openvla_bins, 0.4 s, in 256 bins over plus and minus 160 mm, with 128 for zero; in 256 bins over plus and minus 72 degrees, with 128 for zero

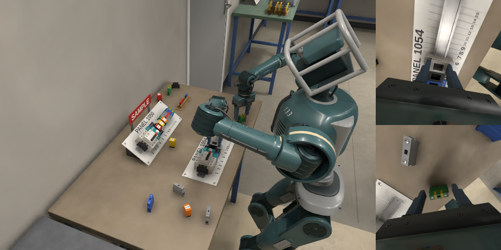R 273 -53 1505, 0 79 62, 83 -34 44, 64. L 119 80 1326, -1 80 60, 93 23 -29, 37. Base. Camera 915, 1 -79 -61

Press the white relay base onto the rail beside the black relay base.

128 128 128 128 128 128 74 128 128 128 128 128 128 179 128 128 128
